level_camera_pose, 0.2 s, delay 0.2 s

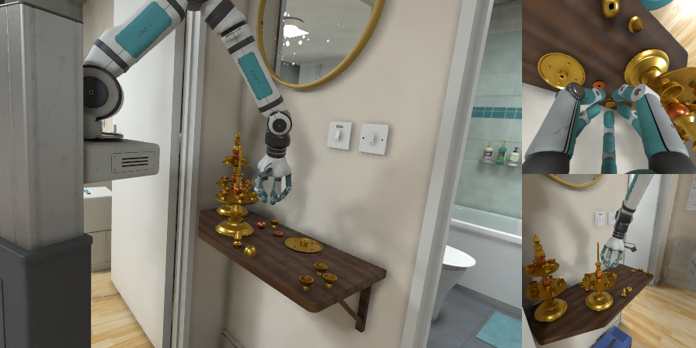R 52 231 974, -1 96 27, -30 -26 92, 28, tips 0 -23 145, 21 -7 145, 13 17 145, -13 17 145, -21 -7 145. Base. Camera 384, 1 16 99, 100 -9 0
R513558493499596527470474592028t500500500i500500500m500500500r500500500l500500500 B500500500

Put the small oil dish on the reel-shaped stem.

R531574492500599511470489595021t500501500i498501500m499499500r501498500l502501500
